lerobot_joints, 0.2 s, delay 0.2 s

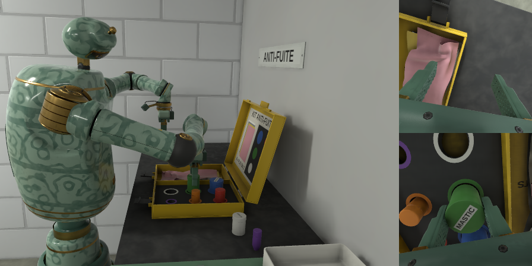R joints 77 7 -82 88 108 -116 119, 443 23 896, 0 -1 -100, 2 100 -1, 47. L joints 119 73 -111 136 127 -103 95, 341 290 1005, -1 0 -100, 0 100 0, 80. Torso joints 322. Base. Camera 284 -1053 1328, 16 96 -22, 99 -16 2
{"right_j1.pos": 77.1, "right_j2.pos": 7.3, "right_j3.pos": -82.3, "right_j4.pos": 88.5, "right_j5.pos": 108.3, "right_j6.pos": -116.2, "right_j7.pos": 119.2, "right_grip.pos": 42, "left_j1.pos": 119.2, "left_j2.pos": 72.5, "left_j3.pos": -110.8, "left_j4.pos": 136.4, "left_j5.pos": 126.8, "left_j6.pos": -103.0, "left_j7.pos": 94.8, "left_grip.pos": 73, "t1.pos": 321.6, "forward.pos": 0.0, "left.pos": 0.0, "turn_left.pos": 0.0}

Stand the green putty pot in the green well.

{"right_j1.pos": 76.3, "right_j2.pos": 7.2, "right_j3.pos": -82.5, "right_j4.pos": 88.1, "right_j5.pos": 107.2, "right_j6.pos": -115.6, "right_j7.pos": 118.5, "right_grip.pos": 38, "left_j1.pos": 119.2, "left_j2.pos": 72.5, "left_j3.pos": -110.8, "left_j4.pos": 136.3, "left_j5.pos": 126.8, "left_j6.pos": -103.0, "left_j7.pos": 94.8, "left_grip.pos": 73, "t1.pos": 321.6, "forward.pos": 0.0, "left.pos": -0.2, "turn_left.pos": 0.0}
